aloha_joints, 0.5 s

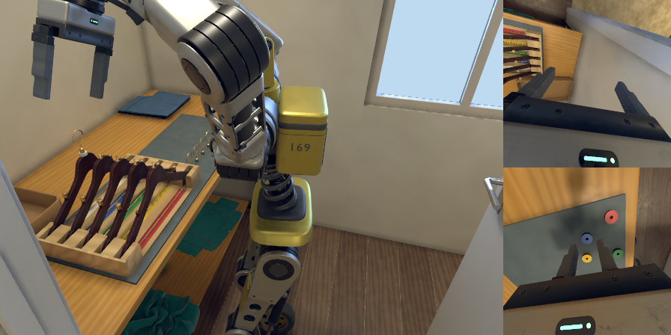R joints 68 91 -104 59 112 -60 -117, 244 -692 444, 0 0 -100, -98 20 0, 35. L joints 4 142 39 100 129 -110 22, 302 305 958, 19 35 -92, 12 92 37, 110. Torso joints 468. Base. Camera -26 798 1166, 8 -83 -56, -99 -10 0
[0.077, 2.485, 0.679, 1.744, 2.253, -1.922, 0.376, 1.00, 1.180, 1.596, -1.823, 1.028, 1.947, -1.042, -2.047, 0.32, 0.468, 0.000, 0.000, 0.000]

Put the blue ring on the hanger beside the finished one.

[0.076, 2.486, 0.679, 1.744, 2.253, -1.921, 0.376, 1.00, 1.123, 1.540, -1.867, 0.975, 2.031, -0.969, -2.082, 0.32, 0.468, 0.000, 0.000, 0.000]
